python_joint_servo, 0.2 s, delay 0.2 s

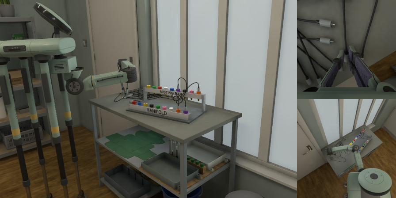R joints -6 95 -84 99 -84 95 -160, 515 428 818, 0 0 -100, -100 7 0, 11. Torso joints 574. Base. Camera 644 -1546 1313, 3 96 -27, 100 -4 -4
arm.servo_j([-0.110, 1.660, -1.465, 1.728, -1.469, 1.665, -2.799])
arm.gripper.move(0.011)
torso.move(0.574)
base.move(0.000, 0.000, 0.000)

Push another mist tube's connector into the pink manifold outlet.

arm.servo_j([-0.112, 1.684, -1.439, 1.719, -1.443, 1.687, -2.801])
arm.gripper.move(0.000)
